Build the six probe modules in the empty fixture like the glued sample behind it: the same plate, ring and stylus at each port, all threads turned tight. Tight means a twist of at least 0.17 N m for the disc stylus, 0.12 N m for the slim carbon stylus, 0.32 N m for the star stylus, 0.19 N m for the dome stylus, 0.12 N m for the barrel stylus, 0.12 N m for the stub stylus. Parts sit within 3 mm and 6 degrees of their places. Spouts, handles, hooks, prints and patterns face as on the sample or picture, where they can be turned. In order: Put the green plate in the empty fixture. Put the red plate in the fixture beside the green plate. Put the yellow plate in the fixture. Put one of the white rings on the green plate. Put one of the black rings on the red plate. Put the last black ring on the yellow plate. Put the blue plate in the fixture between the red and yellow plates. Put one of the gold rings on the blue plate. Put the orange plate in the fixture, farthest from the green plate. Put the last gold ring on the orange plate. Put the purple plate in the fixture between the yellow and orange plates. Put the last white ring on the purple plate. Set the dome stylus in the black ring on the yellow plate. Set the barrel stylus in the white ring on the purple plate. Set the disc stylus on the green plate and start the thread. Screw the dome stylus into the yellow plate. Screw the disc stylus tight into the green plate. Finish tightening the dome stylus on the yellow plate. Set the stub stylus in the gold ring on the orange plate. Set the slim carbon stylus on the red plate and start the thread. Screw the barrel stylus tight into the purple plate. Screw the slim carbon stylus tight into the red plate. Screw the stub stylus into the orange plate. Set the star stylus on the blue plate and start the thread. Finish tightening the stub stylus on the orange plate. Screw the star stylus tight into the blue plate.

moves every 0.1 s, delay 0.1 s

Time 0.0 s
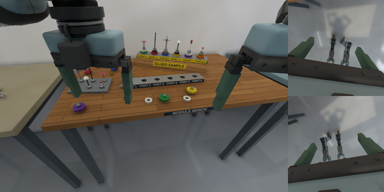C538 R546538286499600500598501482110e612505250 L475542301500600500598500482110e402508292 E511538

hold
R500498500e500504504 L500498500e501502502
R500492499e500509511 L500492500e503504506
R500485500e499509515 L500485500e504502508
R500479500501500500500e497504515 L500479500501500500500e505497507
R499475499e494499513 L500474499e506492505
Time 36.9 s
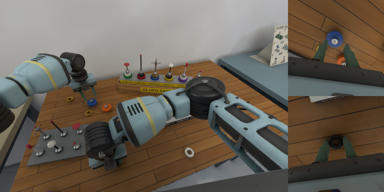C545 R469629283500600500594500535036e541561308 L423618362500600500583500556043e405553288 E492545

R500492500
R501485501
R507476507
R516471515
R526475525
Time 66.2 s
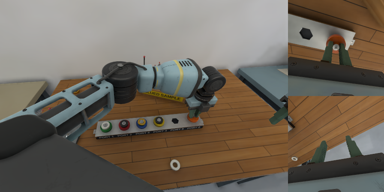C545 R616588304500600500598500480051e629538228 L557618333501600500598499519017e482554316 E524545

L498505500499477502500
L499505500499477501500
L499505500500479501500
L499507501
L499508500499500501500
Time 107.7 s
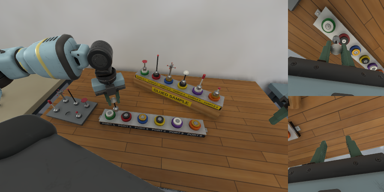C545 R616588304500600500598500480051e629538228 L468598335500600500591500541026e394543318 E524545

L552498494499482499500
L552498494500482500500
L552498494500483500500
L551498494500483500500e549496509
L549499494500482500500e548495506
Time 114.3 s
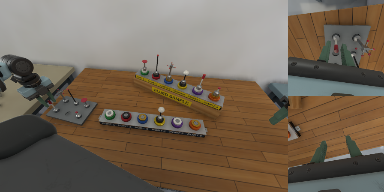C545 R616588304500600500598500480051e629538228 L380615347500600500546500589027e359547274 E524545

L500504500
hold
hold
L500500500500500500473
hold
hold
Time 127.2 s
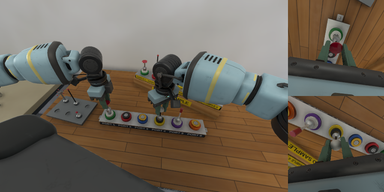C545 R516604328500600500409500459025e573542276 L456604338500600500511500599030e384546310 E524545

R500502500501552500500 L500507500
R500502500500552500500 L500506500500501500500
R500502501500552500500 L500504501500504500500
R500502500500552499500 L500502501501510500500
R500502500500552499500 L500502501501527500500
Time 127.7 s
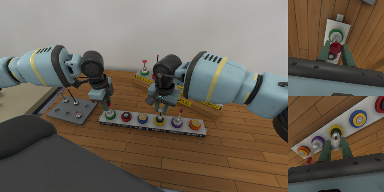C545 R516604328500600500415500553025e573541276 L456607338500600500515500599030e384547311 E524545

R500502501500553500500e498494500 L500502501500544500500e500498500
R500502501500553500500 L500502501500551500500
R500502500501552499500 L500502501501553500500
R500502500501552499500 L500502500501552500500
R500502501500549500500 L499502501501552499500e499498499
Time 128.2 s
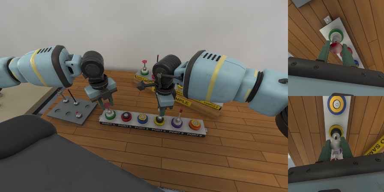C545 R516604328500600500498500600025e572539276 L456607338500600500584500554030e384547311 E524545

R500502501500534500500 L499502501501553499500
R500502500500513500512 L500502501501552500500
R500502500500484500500 L500502501501552500500
R500501501500459500500 L500502501500553500500e500498500
R500499501500448500500 L499502500500552500500
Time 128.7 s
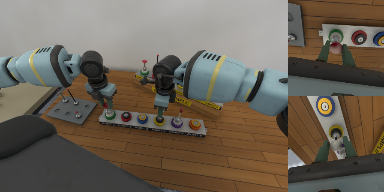C545 R516605328500600500518500598037e572538276 L455607337500600500592500460030e383547310 E524545

R500500500499446500500 L499502500501552500500
R500501500499446500500 L499502501501553500500
R499500501500447500500 L499502501500552500500
R499500500500446500500 L499502501500552500500e500498500
R500500500499446500500 L500502501501552500500
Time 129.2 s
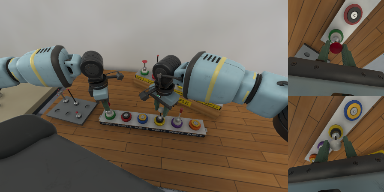C545 R516605328500600500426500567037e572541276 L455607338500600500517500401030e384547311 E524545

R500500500499445500500 L500502501501553500500
R500500501499446500500 L500501501501553500500
R500500501500446500500 L500501502501553500500e499498500
R500500500500445500500 L500501502501553500500
R500500500499446500500 L500501502501552500500
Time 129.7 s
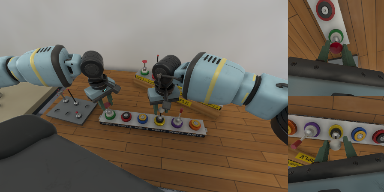C545 R516605328500600500404500471037e572542276 L455607338500600500427500432030e384546311 E524545

R500500501499446500500 L500501502501552499500
R500501500499446500500 L500501501501552499500e501498500
R500501500499446500500 L500501501501552500500
R500501500499446500500 L501501501501552500500
R500501500499446501500 L501501501501551499500
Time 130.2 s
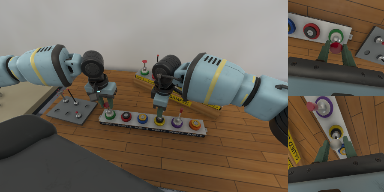C545 R516605328500600500477500403037e573543276 L455607338500600499403500525030e384546311 E524545

R500500501499446501500 L500501501501552499500e499498499
R500500501499446500500 L500501500501550499500
R500500500500446500500 L500501501501534500500
R500501500500449500500 L500501501501517500500
R500500500499469500500 L500501501501506500500
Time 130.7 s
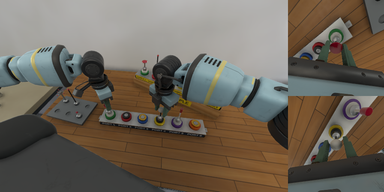C545 R516605328500600500570500429037e573545276 L456607338500600500450500587030e384546311 E524545

R500500500499489500500
L500501501500500500500
hold
hold
R500500501500478500500 L500501500501477500510
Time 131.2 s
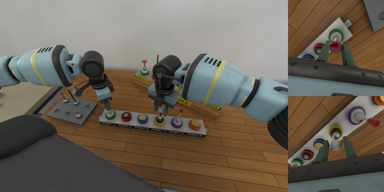C545 R516605328500600500582500443037e573545276 L456607338500600499453500588030e384546311 E524545

R500500501500458500500 L500501500500454500500
R499501500500465500500 L500501501500445500500e500500500
R500501500500486500463 L500500501500445500500
R500500500500516500500 L500500500500446500500
R500500500500542500500 L500500499500446500500e500498500
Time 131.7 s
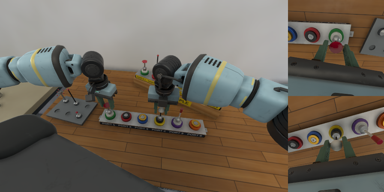C545 R516605328500600500598500480027e573545276 L456607338500600500403500522040e384546311 E524545

R500500500500552500500 L500500500499446500500
R500500499501554500500 L500500500499446500500
R499500499501554500500e500495500 L500500500499447500500
R499500500500555500500 L500500500500446500500
R499500500500555500500 L499500500500445501500
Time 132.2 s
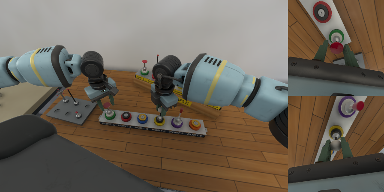C545 R516605328500600500538500407025e573544276 L456607338500600500430500428040e384546310 E524545

R499500500501553500500 L499500500499446500500e500498500
R500500500501553501500 L500500500499447500500
R500500500501554501500 L500500500499447500500
R499500500501554500500 L500501500499446500500
R499500501501554500500 L500500500500446500500e500498500
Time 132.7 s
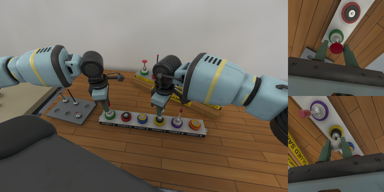C545 R516605328500600500440500420025e573543276 L455607338500600500525500403040e384546310 E524545

R499500501501554500500 L500500500500446500500
R500500501501554500500 L500500500499446500500
R500500501501554500500 L500501500499446500500
R500500501501554500500e501494499 L500500500500446500500
R500500500502554500500 L500500500499446500500e500498500
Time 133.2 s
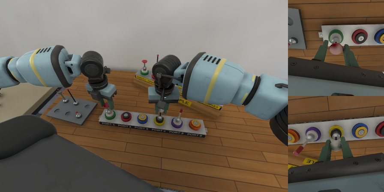C545 R516605328500600499400500510025e572542276 L456607338500600500596500472040e384547310 E524545

R500500500502554499500 L500500500499446500500
R500500501501555500500 L500500500500445500500
R500500501501554500500 L500500500500446500500
R500500501501554500500 L500500500499446500500e500498500
R500500501501554499500 L500500500499446500500
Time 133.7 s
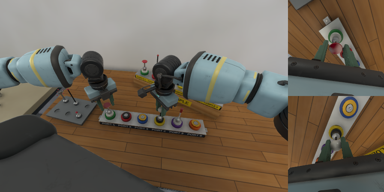C545 R516605328500600500457500590025e572540276 L455607338500600500573500568040e384547310 E524545

R500500501501554499500 L500500500500447500500
R501500500501551500500 L500500500500449500500
R501500500501535500500 L500500500499465500500
R501500500500514500511 L500500501500486500485
R500500500500484499500 L500500501500516500500
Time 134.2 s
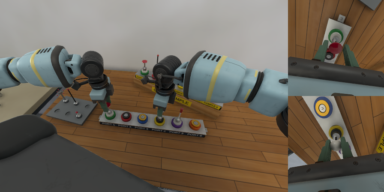C545 R516605328499600500537500593026e572539276 L455607338500600500500500600040e384547310 E524545

R500500500500458499500 L500500500500542500500e499497500
R499500500499447500500 L500501500501553500500
R500500500499446500500 L500501500501554500500
R500500500500446500500 L499500500500554500500
R500500500500446500500 L499500501500554500500e500497500
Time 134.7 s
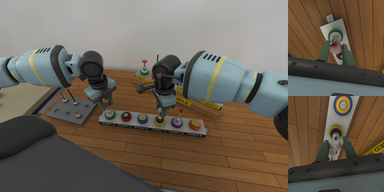C545 R516605328500600500458500591036e572540276 L456607337500600500573500568030e384547310 E524545

R500500500499446500500 L499500501501553500500
R500500500499446500500 L499500501502554501500
R500500500499446500500 L499500501502554501500
R500500500499446500500 L499500501501555501500e501498501
R499500500499446500500 L499500501501554500500
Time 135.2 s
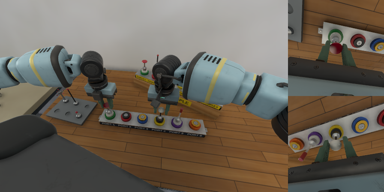C545 R516605328500600500401500511036e572542276 L455607337501600499596499473030e383547310 E524545

R499500500500445500500 L500500501502554500500
R500500500500446501500 L500500501502554500500
R501500501499446500500 L500500502502555500500e502498501
R501500501499447500500 L500501502502554500500
R499500500499446500500 L500501502502554500500
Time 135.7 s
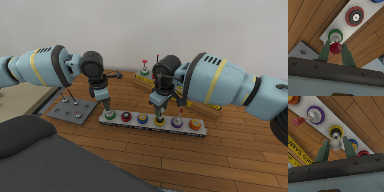C545 R516605328500600500440500420036e573543276 L455607337500600499526499403030e384546311 E524545

R500501500499446500500 L500501502502553499500
R500500501499446500500 L500501502502554499500e499499499
R500500501499446500500 L501501502502554499500
R500500500499446501500 L501501502502554499500
R500501500499446501500 L501501502502554499500e500498500
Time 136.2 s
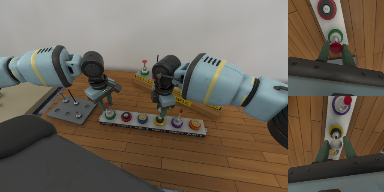C545 R516605328500600500537500407036e572544276 L455607338499600499432499427030e384546311 E524545

R500500501500446500500 L501501501502554499500
R500500501500446500500 L501501501502555499500
R500499500499449500500 L501501501501555499500
R500500500499464500500 L501501501501554499500e501498500
R500500500500486500464 L501501501501554499500
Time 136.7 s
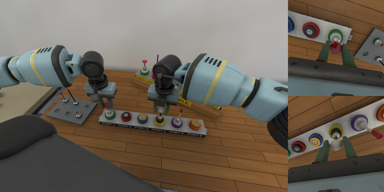C545 R516604328500600500598500478036e573545276 L455607338499600500402499522030e384546311 E524545

R500501500500517500500 L501501501500554499500
R500501500500541500500 L501501500500551499500
R500501500501552500500 L501501500500535499500
R500501500501551500500 L501501500500518499500
R500501500500532500500 L501501500500507499500
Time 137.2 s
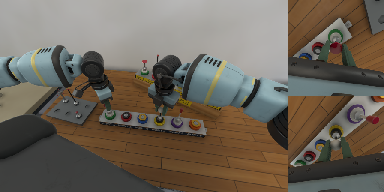C545 R516605328500600501573500431025e573545276 L455607338499600500450500586030e384546311 E524545

hold
hold
hold
R500501500500523500500e499496500 L501501500500477500510e499497501
R500501500500545500500 L500501500500454500500
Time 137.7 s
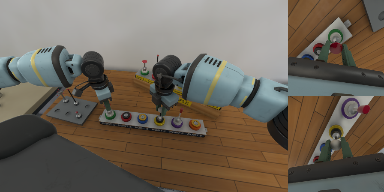C545 R516605328500600500554500416025e573545276 L455607338500600500449500586031e384546311 E524545

R500501500500553500500 L500500500499445499500
R500501500500554500500 L500500500499446499500
R500501500501554499500 L500500500500446500500e500498500
R500501500501554499500 L500499500500446501500
R500501500501554500500 L500499500499446500500
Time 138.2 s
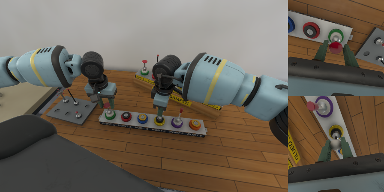C545 R516605328500600500458500409025e573543276 L455607338500600500400500502040e384546311 E524545

R500501500500554500500 L500501500499446500500
R500501500500553500500 L500501500500447500500
R500501500501554500500 L500500500500446500500e500498500
R500501500501555500500 L500500500499445500500
R500501500501554500500 L500499500499446500500
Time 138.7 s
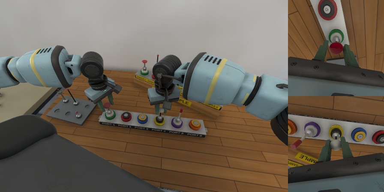C545 R516605328500600500401500490025e573542276 L455607338500600500447500415040e384546310 E524545

R500501501500554500500e498495500 L500500500499447500500
R500501501500554500500 L500500500500446500500
R499501500501554499500 L500500501500446500500
R499501500501554499500 L500500500499445500500e502498501
R500501501501554500500 L500500500499446500500
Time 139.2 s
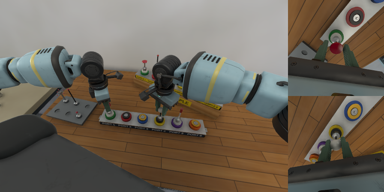C545 R516605328500600500439500580025e572541276 L455607338500600500545500411040e384547311 E524545

R500501501501555500500 L500500500499446500500
R500501501501554500500 L500500500499446500500
R500501501501551500500 L500500501499446500500
R500501501501536500500 L500501501500445500500e499498500
R500501500501518500500 L500500500500449500500
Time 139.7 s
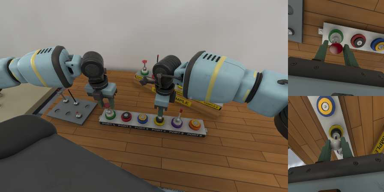C545 R516605328500600500532500595025e572539276 L456607338500600500600500492040e384547311 E524545

L500499500499469500500
R500501501500501500500 L500500500499489500500
hold
hold
R500501500500477500511 L500500500500478500500
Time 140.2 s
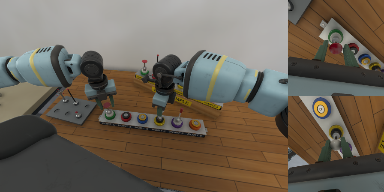C545 R516604328500600499541501591025e572539276 L455607337500600500595500531040e384546310 E524545

R500501500500454500500 L500500500500455500500
R500501500500446500500 L500500501500447500500e500497500
R500499501500445500500 L500500500499446500500
R500499500500446500500 L500499500499446500500
R500500500499446500500 L499500500499449501500
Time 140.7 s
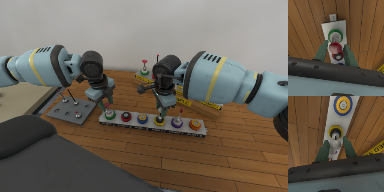C545 R516605328500600500457500590036e572540276 L455607338500600500540500592040e384546310 E524545

R500500500499445500500 L500500500500465500500
R500500500500446500500 L500500500500487500486
R500500500500446500500 L500500500500516500500
R500500500499446500500 L500500500501541500500
R500500500499445500500 L500500500501553500500e500497500
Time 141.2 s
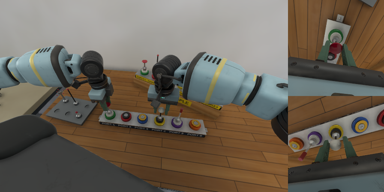C545 R516605328500600500400500510036e573542276 L455607338500600500519500598031e384547310 E524545

R500500500499445500500 L500500500500554500500
R500500500499445500500 L500500501500554500495
R500501500499446501500 L500500500501554500500
R500500500499446501500 L500500500501554500500e500498500
R500500500500446500500 L500500501501554500500
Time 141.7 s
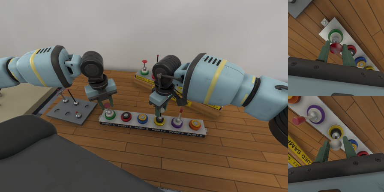C545 R516605328500600500441500419036e573544276 L456607337500600500594500534031e384547310 E524545

R500500500500446500500 L500500501501554500500
R500500500499445500500 L500500501501555500500
R500500501499445500500 L500500501501554500500e499498500
R500500501499446500500 L500500501501554500500
R500500500499445500500 L500500501502554500500
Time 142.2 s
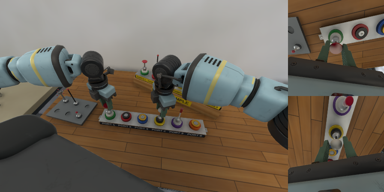C545 R516605328500600500540500408036e573544276 L455607337500600499578499437031e384546310 E524545

R500500500499446500500 L499500501502553500500
R500501500499446500500 L499500501502554500500e499497499
R500500500499448501500 L500501502501555500500
R499500500500464501500 L500501502501555500500
R500501500500486500464 L500501501502554499500
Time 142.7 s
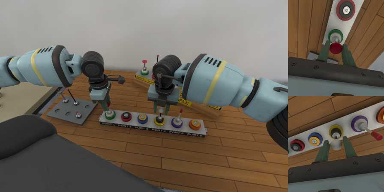C545 R516605328500600500598500482036e573545276 L456607338500600499486499401031e384546311 E524545

R500500501500514499500 L500501501502554499500e499498499
R500500501500538500500 L500501501502555499500
R500500500501548500500 L501501502501554499500
R500500500501550500500 L501501502501554499500
R500500500501550500500e501495500 L501501501502555499500
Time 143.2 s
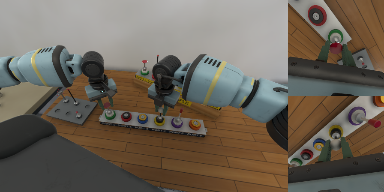C545 R516605328500600500578500437025e573545276 L455607338499600499408499461031e384546311 E524545

R500500501500549500500 L501501501502554499500e498497499
R500500501500550500500 L501501501501556499500
R500500500501551500500 L501501499500558499500
R500500500501552500500 L500501497500559500500
R500500500501552500500 L499501497500555500500
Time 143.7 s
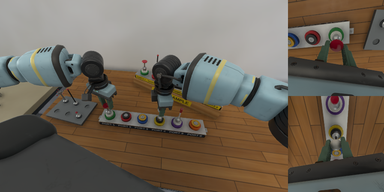C545 R516605328500600500498500400025e572544276 L456607338501600501417500555032e384546310 E524545

R500500500501552499500 L498501498500539500500e500497500
R501500500501555499500 L499501500500522500500
R502500500500556500500 L499501501500511501500
R501500499500553500500
R500500500500538500500
